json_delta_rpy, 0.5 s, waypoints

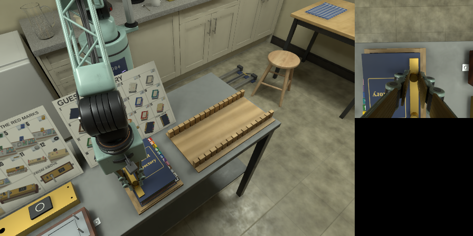R 954 -273 950, 0 0 -100, -15 -99 0, 21. Base. Camera 1310 -313 1618, -56 36 -74, 57 82 -4

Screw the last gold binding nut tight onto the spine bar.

{"arm": {"position": {"x": 0.0, "y": 0.3, "z": 0.1}, "rotation": {"roll": 0.0, "pitch": 0.0, "yaw": -46.0}, "grip": 0.00}, "base": {"forward": 0.0, "left": 0.2, "turn_left": 0.0}}
